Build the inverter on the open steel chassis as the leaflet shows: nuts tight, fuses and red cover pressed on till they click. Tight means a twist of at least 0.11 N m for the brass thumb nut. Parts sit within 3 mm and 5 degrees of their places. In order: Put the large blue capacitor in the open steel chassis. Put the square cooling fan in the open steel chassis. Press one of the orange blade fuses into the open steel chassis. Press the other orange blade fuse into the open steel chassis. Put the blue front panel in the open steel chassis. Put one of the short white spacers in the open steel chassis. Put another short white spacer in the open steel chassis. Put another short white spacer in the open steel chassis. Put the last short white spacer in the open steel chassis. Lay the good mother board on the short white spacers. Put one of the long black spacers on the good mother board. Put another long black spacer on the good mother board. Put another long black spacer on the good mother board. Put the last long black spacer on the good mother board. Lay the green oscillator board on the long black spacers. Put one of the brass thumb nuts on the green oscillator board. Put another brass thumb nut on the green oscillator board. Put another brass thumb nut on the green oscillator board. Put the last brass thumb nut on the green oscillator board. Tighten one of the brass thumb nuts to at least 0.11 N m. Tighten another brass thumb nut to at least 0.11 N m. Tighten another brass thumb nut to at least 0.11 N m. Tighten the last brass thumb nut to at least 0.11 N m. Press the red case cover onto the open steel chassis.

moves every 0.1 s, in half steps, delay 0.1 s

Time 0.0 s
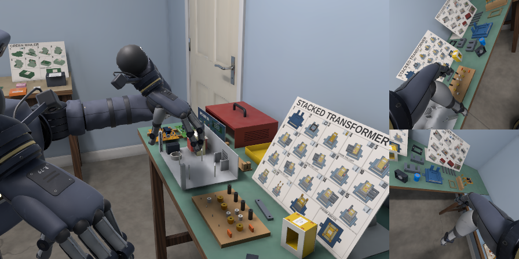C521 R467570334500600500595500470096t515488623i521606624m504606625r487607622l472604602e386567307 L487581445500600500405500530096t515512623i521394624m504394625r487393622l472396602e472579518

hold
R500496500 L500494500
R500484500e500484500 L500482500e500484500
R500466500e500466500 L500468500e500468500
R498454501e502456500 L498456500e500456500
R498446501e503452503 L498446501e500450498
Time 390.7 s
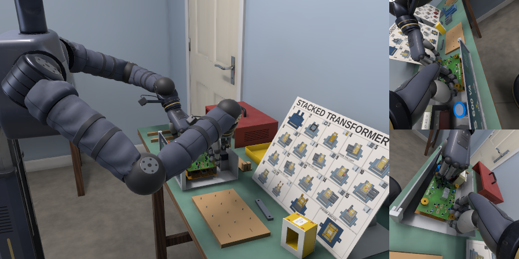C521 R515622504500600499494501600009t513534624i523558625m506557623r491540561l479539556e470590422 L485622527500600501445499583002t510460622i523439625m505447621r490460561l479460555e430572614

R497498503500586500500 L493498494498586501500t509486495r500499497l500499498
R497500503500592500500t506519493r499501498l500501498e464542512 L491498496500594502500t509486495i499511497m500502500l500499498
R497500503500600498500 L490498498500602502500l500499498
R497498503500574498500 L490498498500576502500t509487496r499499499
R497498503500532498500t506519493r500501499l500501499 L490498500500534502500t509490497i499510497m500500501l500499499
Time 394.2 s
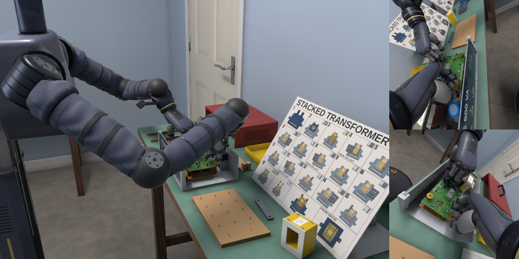C521 R515622504500600499472501596009t512534623i524558624m506557623r490540563l479539557e474588428 L484622526499600501428498569009t515466623i523441625m506443624r490460563l479460556e424590607

R497498503500598500500i498492498m500494498r500500497l500500498e456534461 L502498500498598500500r500500497l500500498
R497500503500598498500r500500497l500500498 L500498500498598500500i498510497r500500497l500500498
R495500503500602498500i498491497r500500497l500501498 L500498500498602501500l500499498
R497500503502606500500 L499498498500606502500r500499497l500499498
R497498503502582499500t506518494r500501498l500501498 L499498498500582500500
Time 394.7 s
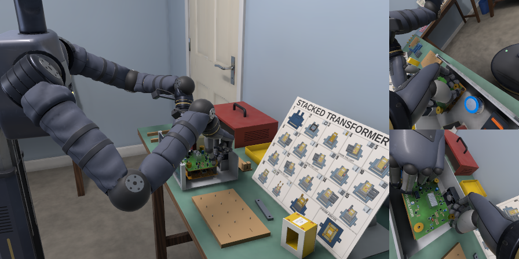C521 R515622504500600499562501579008t513534623i524558625m506557624r491540559l479540553e463597419 L485622526500600500514500599009t517465624i524441625m506443624r490460559l479460553e434580605

R497498503500538498500 L498498500498538500500
Lt499483494r499499499l500499499
Rr499501499l500501499
R497498505500500500500t506517494 Lt499487496i499508498m500504498
R497498505500502500500t503508498i499496499m500497499 L498498500502502500500t500494498i499504499m500502499
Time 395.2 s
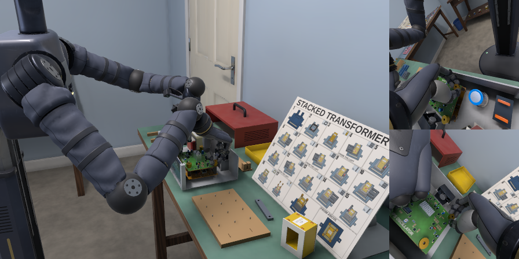C521 R515622504500600500581500559008t513534624i524558625m506556624r490541557l478541551e460601422 L485622526500600500540500592009t516465624i524441625m506443624r490458556l478458551e440579599

R497498503500506500500t500499500i500501500m500501500r501499501l500499501 L498498500502506500500t501500500i500499500m500499500r501500500l500501500
Rt500498500i500502500m500502500 Lt500501500i500498500m500498500
R497498503500500500500t500498500i500503500m500503500 L498496501500500500500t500502500i500497500m500497500
R497494503500466500500t500498500 L500496502500466500500t500502500i500497500m500497500
R500492502500420502500e519470474 L500496500500420500500
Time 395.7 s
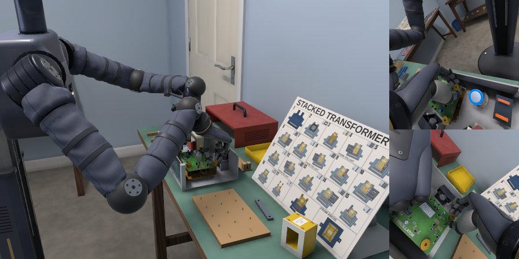C521 R514621504500600500580500560014t513531624i524561625m506560624r491540557l478540552e460601423 L485621526500600500539500592014t517468624i524438626m506440624r491458557l478459551e440579598

R500494500500394500500e528462478 L500496502500394498500m500498500r500501501l501500501
R500496500502390500500 L498498501500392498500t499501500i500499500m500498501r500502503l501501503e438536536
R502498499502392500500 L498500500498394500500m500498501r499501506e435578497
R502498499502394500500 L500500500498392500500m500498501l501502503e444584474
R500500500502392500500t501500500i500501500m500502500r500500501l501500501 L502502500500390498500t499501500r500501503l500501504
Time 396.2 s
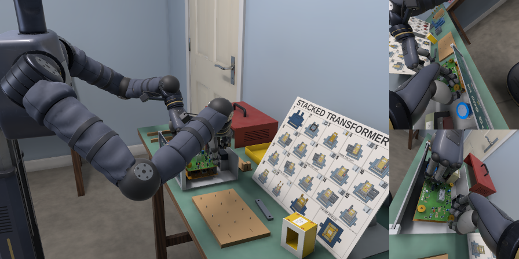C521 R514620504500600499495501600016t513530624i524562625m506560624r491540557l478540552e468592421 L484621526499600500446499584018t516470624i524436626m506437625r490460561l479460554e425588607

R500504502500388500500 L502504500502388499500r500500502l500500504
R500508502500400502500 L500506500500400498500r500500502
R500504500500442502500 L500504500500442498500r500500502
L500504500502480500500i500499500r500500502l500500501
Rt500501500
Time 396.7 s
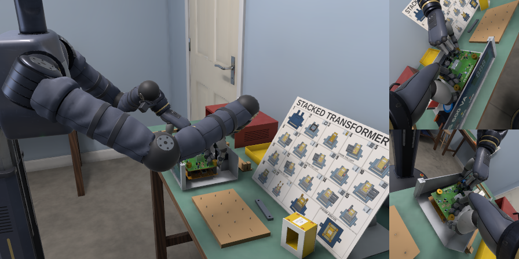C521 R514621504500600500426500568018t514529624i524563625m506562624r491540558l479540553e479583437 L485621526500600499402501522019t515471624i524437625m506436625r490460565l479461559e421602597

Li500498500
R502500500500500500500t501505500i500496500m501497501r499500508l500499507 Lt500496500i500504500m500505500
R502500500500496500500 L500502500502496500500
R500500500500494500500t501499500m500497501l500499505 L500502500502494500500t500496500
Rt501503499i500501500m500501500r500500501l500500501 L498504500t500497499i500500499m500501499
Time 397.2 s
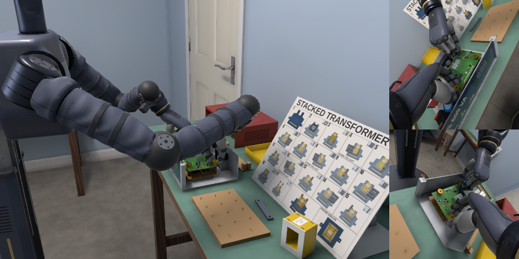C521 R515621504500600500425500566013t515531624i524559625m507560625r490540566l479539559e479582438 L485621526500600500402500519015t515469625i524439625m506440625r490460566l478461559e421602596

R500500502500516500500t501511497i499498499m500498498r500500497l500500498 L498504500500518502500t501490497i499503499m500503498r500499498l501500499
R500502500500562500500t502517495i499495498m500496497l501500497 L500504500501562502500t502483494i499506498m499506497r500500497l501500497
R498502500500598500500t502518494i499494498m499494497r500500497 L502500500500600500500t502481493i499508497m499508496r500500497
R498500501500610500500t503519493i499493497r500500497l501501497 L500498500498610500500r500500497l501500497
R497500503500608500500m500495498r500500497 L502498500498608500500t500482494i499507498r500500497
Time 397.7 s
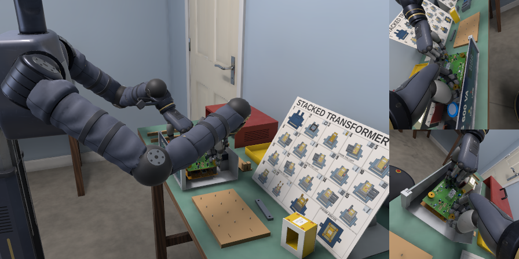C521 R515622504500600499467501594009t513534623i524559624m506557623r490540563l479539557e474587429 L484622526499600501424499566008t516465623i524442624m505443624r490460563l479461556e421596603

R497498503502606499500t505519494i498492498m500494498r500500497l500500498 L502498500498606500500m500507497r500500497l500500498e537464501
R497498503502608499500i498492498r500500497l500500498e458536471 L502498500498606500500t499483494r500500497l500500498
R497500503502610500500l500500498 L500498498498610500500i498508497l500500498
R497500503502608500500r500501498l500501498 L500498498498610501500
R499498504500578498500r500501498l500501498 L500498498498580501500r500499498l500499498
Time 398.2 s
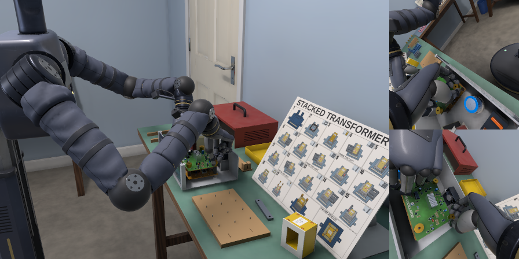C521 R515622504499600500563501577008t513534624i523558625m506557624r490540558l479540553e463597418 L485622527500600501516499599008t516465623i524441625m505443624r490460559l479461553e432586602

R499498504500534498500 L500498498498534500500
Rt505517494m500495497r499501499l500501499
L499498498500502500500t498484494r499499499l500499499
Rt505515495i499494498m500495498 Lt498485495m500507497
R499498504500502500500t502507498i499497499m500498499 L499498498500504500500t499493498i499503499m500503499
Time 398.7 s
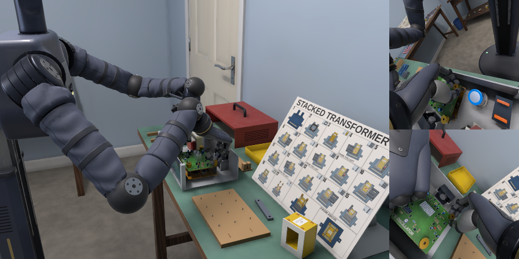C521 R515622504500600500581500559009t513534624i523558625m506557623r490542557l478542551e461600421 L485622526500600500540500592008t516465623i524441625m505443624r490459556l478459551e438584597

R499500504500506500500t500499500i500501500m500500501r501500500 L499498498500506500500t501500500i500499500m500499500r501501501l500501501
R499498504t500498500i500502500m500502500 L500496500t500501500i500498500m500498500
R497496503500498500500t501498500i500503500m500503500 L500496500500498500500t500502500i500497500m500497500
R497494503500464500500t501498500i500503500m500503500 L500496500500464500500
R498494500500420500500m500502500 L500496500500420500500
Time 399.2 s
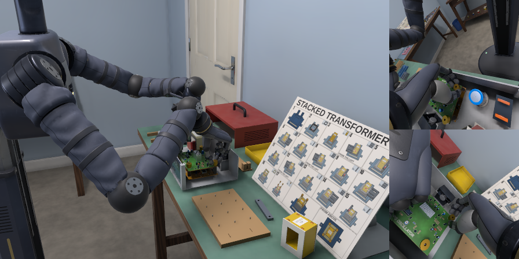C521 R514621505500600500579500561015t513531624i523561625m506560624r491542557l478542551e461600422 L485621526500600500538500593014t517468624i524439625m505440624r491460557l478460552e439584596

R500494498500398500500 L498496501500398500500t500500499m500499500
R502496499500392500500m500501500r500499502l500499501e533464502 L498498500500394500500e437536530
R502498499502392500500t501500500i500501500m500502500r500498503l500498503 L498500500500394500500m500498500r500500501l501500501e436568493
R502500500502390500500m500502501r499499506l500499503 L500500500500390500500t499502501i500499501m501498501r499500503e444572474
R500500500502388500500i500501500 L500502500500386498500m501498501r499501504l501501505
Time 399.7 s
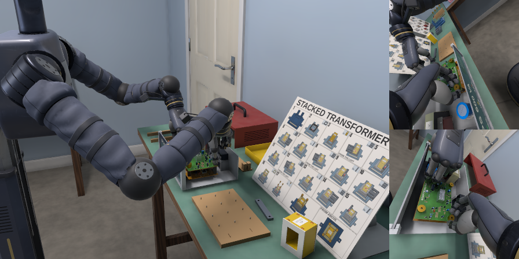C521 R514620504500600499495501600018t514530624i523563625m506563624r491540559l478540553e469591420 L484621526499600500446499584015t517468623i523438625m505438624r491460558l479460552e424594603

R500506500500386502500l500500502 L500506500502386499500i500499500m501498500l500501504
R500508500500402500500r500500502 L500506500500402498500i500499500m500499500r500499504
R500504500500448500500l500500502 L502502500500446498500m500499500r500499504l500500502
R500500500500486500500 L500502500502484500500
Rl501500501 Ll500500502
